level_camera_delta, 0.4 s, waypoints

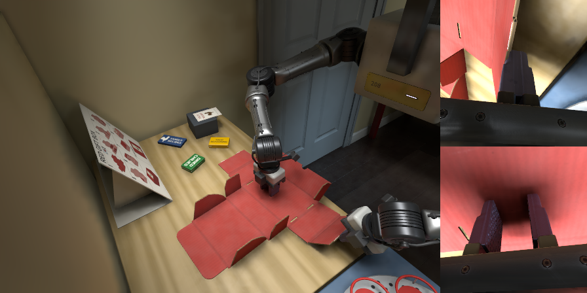R 98 679 615, 4 100 3, 59 0 -81, 32. L 265 637 396, -31 85 42, 50 52 -69, 0. Base. Camera 694, -6 62 78, 99 10 0

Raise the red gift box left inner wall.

R504515505502500498501 L488518521506500504501 B500500500
